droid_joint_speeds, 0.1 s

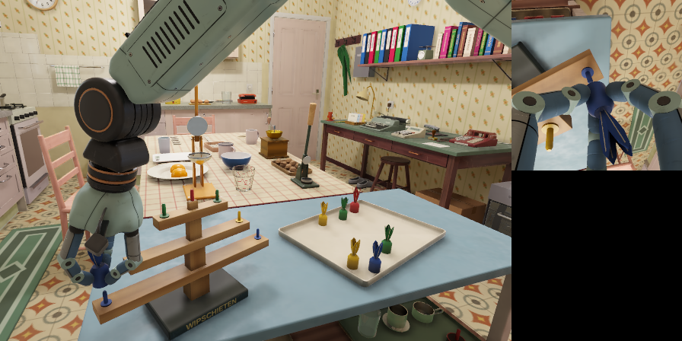R joints -50 40 83 -7 37 -6, 387 499 898, 12 22 -97, 49 84 25, 19, tips 0 -16 145, 16 9 146, -16 9 146. Torso joints 252. Base. Camera -51 395 1177, 92 -28 -29, -29 -96 2

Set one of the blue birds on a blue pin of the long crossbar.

[0.05, -0.04, 0.12, 0.14, -0.16, -0.23, 0.97, 0.000, 0.000, 0.000, 0.000, 0.000, 0.000, 0.000, 0.000, 0.000, 0.000, 0.000, 0.000, 0.00]
